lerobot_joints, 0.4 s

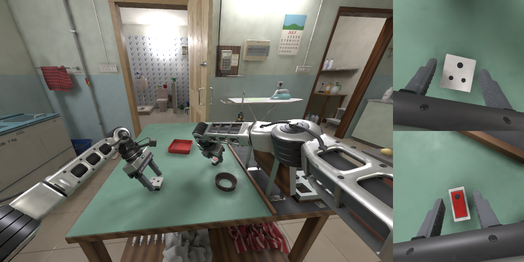R joints 96 14 -113 54 -106 78 97, 649 -210 36, 34 -43 -84, -79 -62 0, 45. L joints 68 17 -50 59 -97 95 -70, 549 71 35, -12 -48 -87, -97 26 0, 67. Torso joints 299. Base. Camera 131 -17 408, 91 -17 -39, -18 -98 0
{"right_j1.pos": 95.6, "right_j2.pos": 13.7, "right_j3.pos": -112.9, "right_j4.pos": 53.9, "right_j5.pos": -106.4, "right_j6.pos": 77.8, "right_j7.pos": 96.6, "right_grip.pos": 41, "left_j1.pos": 67.8, "left_j2.pos": 17.2, "left_j3.pos": -50.2, "left_j4.pos": 59.1, "left_j5.pos": -97.1, "left_j6.pos": 95.2, "left_j7.pos": -70.4, "left_grip.pos": 61, "t1.pos": 298.9, "forward.pos": 0.0, "left.pos": 0.0, "turn_left.pos": 0.0}

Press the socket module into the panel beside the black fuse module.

{"right_j1.pos": 95.6, "right_j2.pos": 13.8, "right_j3.pos": -112.9, "right_j4.pos": 54.0, "right_j5.pos": -106.4, "right_j6.pos": 77.8, "right_j7.pos": 96.6, "right_grip.pos": 0, "left_j1.pos": 68.1, "left_j2.pos": 16.9, "left_j3.pos": -50.3, "left_j4.pos": 58.3, "left_j5.pos": -97.0, "left_j6.pos": 95.6, "left_j7.pos": -70.5, "left_grip.pos": 32, "t1.pos": 298.8, "forward.pos": 0.0, "left.pos": 0.0, "turn_left.pos": 0.0}
